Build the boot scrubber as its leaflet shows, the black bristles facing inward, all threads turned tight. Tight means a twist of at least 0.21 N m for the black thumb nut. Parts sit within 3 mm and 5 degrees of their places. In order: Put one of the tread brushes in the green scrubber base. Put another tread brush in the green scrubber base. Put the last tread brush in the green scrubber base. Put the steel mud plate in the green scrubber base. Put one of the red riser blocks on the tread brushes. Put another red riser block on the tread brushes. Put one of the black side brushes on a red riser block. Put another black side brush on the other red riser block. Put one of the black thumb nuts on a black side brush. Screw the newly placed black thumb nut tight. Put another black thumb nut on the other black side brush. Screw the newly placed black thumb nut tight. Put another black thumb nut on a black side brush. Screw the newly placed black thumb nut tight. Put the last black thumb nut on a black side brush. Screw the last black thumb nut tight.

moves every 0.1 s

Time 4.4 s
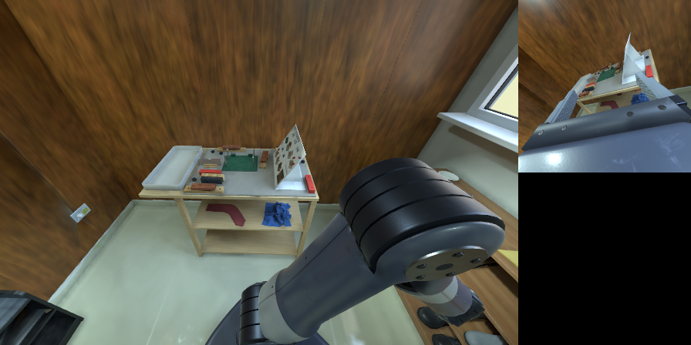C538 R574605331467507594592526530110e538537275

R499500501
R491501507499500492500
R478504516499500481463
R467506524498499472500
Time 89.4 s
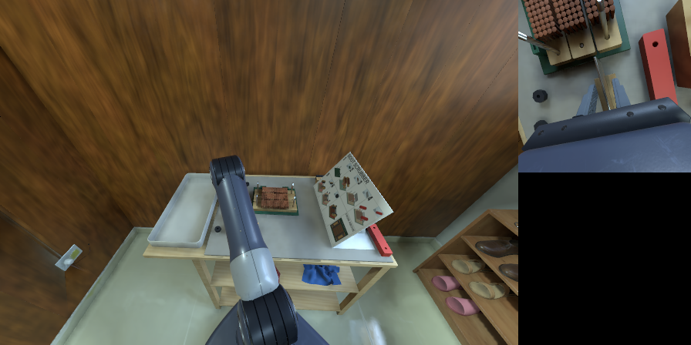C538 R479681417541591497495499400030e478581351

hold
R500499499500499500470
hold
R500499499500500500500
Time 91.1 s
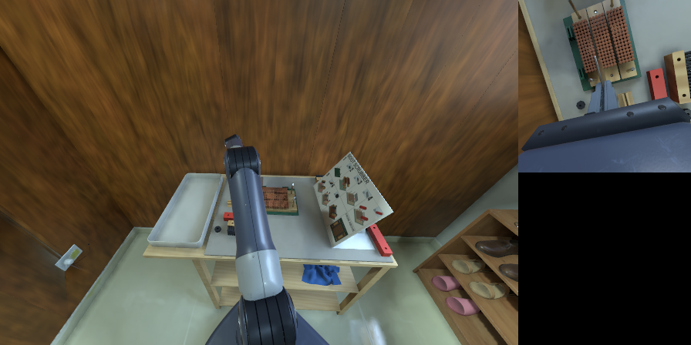C538 R499653427539592497495499400004e490572349

R549487523
R550490524501500501500
R549495523501500501500
R550499523501500501500
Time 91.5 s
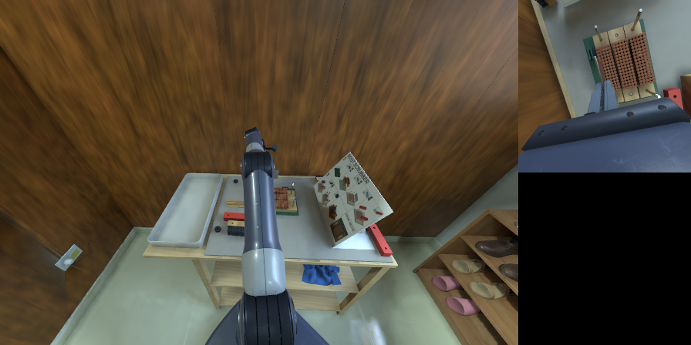C538 R521650438537593497494499400004e501579354

R547508522501501501500
R541518520501501501500
R525533512501500501500
R508542504
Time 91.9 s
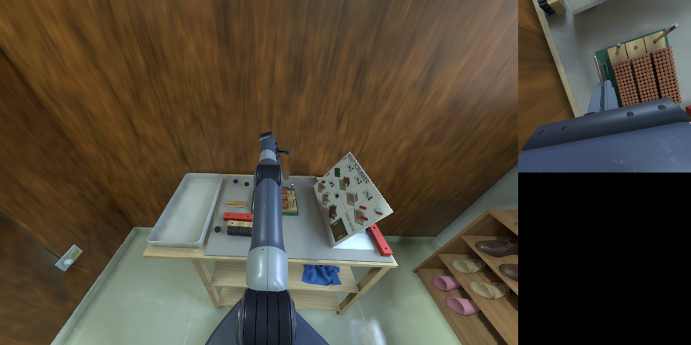C538 R535661444535594497494500400004e510596361

R499537499
R498527499
R499511499
hold
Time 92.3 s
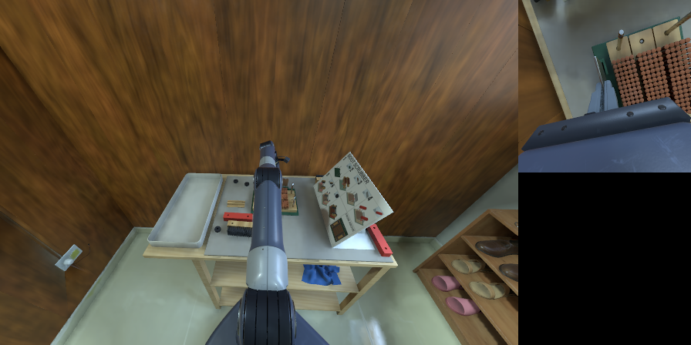C538 R535671444535594498494500400004e510600362

hold
hold
hold
R499501499500500501500
R499503498499500501500
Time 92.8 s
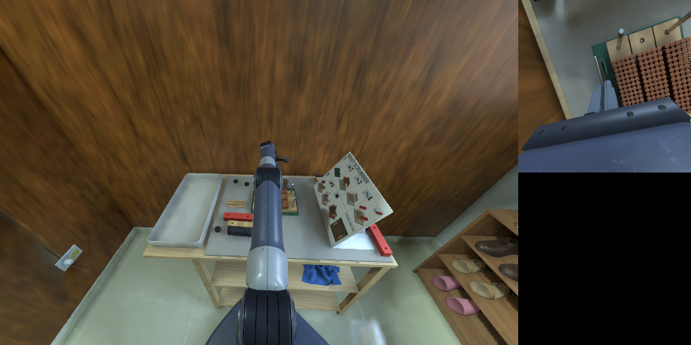C538 R535672445535594498494500400004e510600362

R500502498
hold
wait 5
R499499499
R499501499500500501500
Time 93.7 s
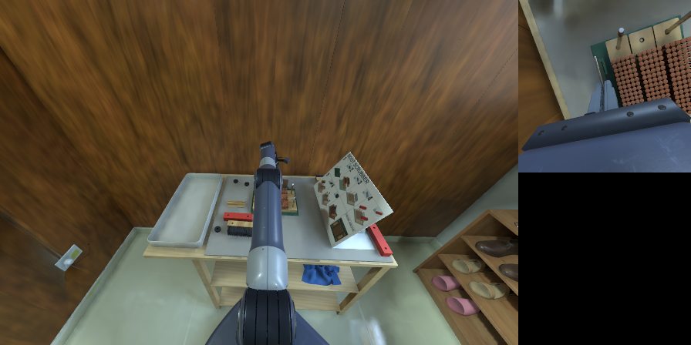C538 R535673444534594497494499400004e510601363

R500503499
R501503499
R502502499
R503501498
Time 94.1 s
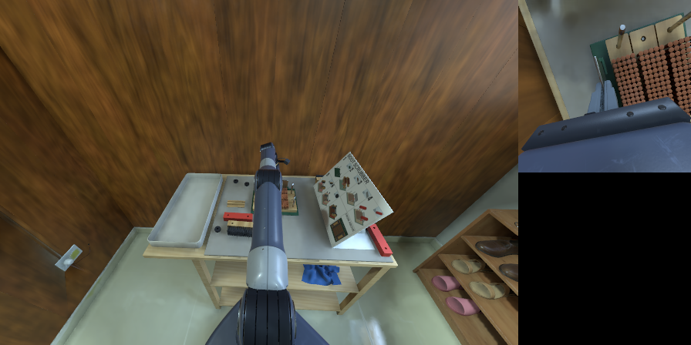C538 R535675444534594497494499400004e510603363

R502501498500500499500
R500500499500500497500
R499501499500500496500
R499501499500500496500
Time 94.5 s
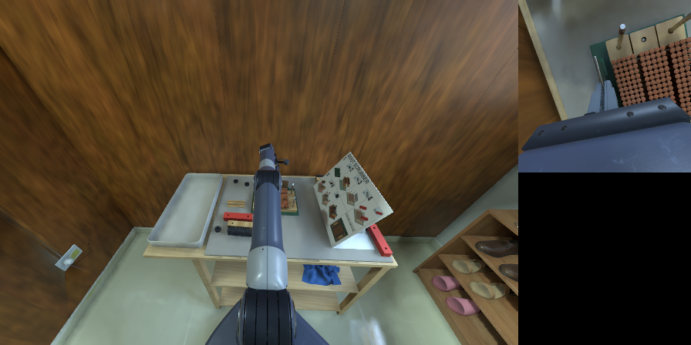C538 R536676444537593496494499400004e510603363

R499500499
hold
hold
R500501499
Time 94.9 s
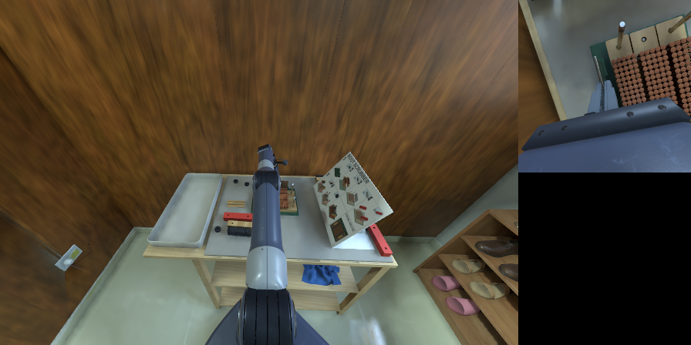C538 R535676444539592496494499400004e509604363

R500505499
R500507499
R500506499
hold
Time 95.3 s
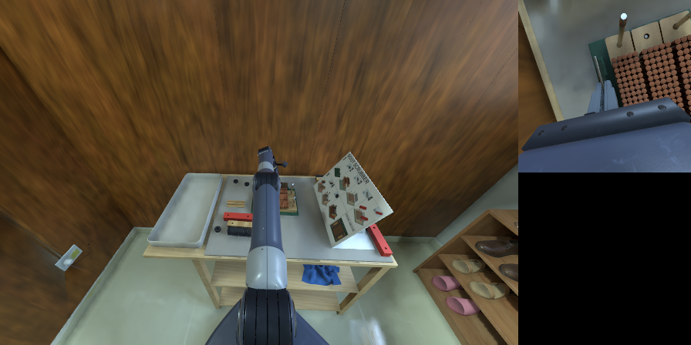C538 R535680444539592496494498400004e509606364

R500499499
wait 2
R500499499501500499512
hold
R500499498500500500500
